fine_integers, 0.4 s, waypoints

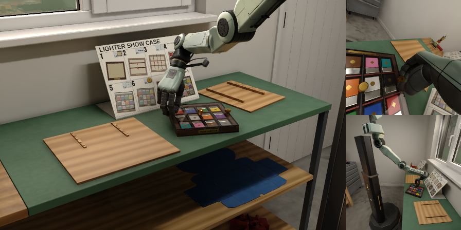R 442 -402 53, 0 0 -100, 42 91 0, 22, tips 20 37 149, 31 79 150, 8 77 150, -13 48 80. Base. Camera 339 965 629, 7 -91 -40, -100 -8 1
44194,-40193,5262,6754,30651,-22,2226,1960,3651,14860,3087,7866,14978,813,7710,14989,-1337,4815,7971,0,0,0

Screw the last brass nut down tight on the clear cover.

44207,-40074,5247,6764,30650,-22,2350,1921,3465,14885,3086,7806,14987,811,7753,15006,-1336,4831,7934,11,10,2
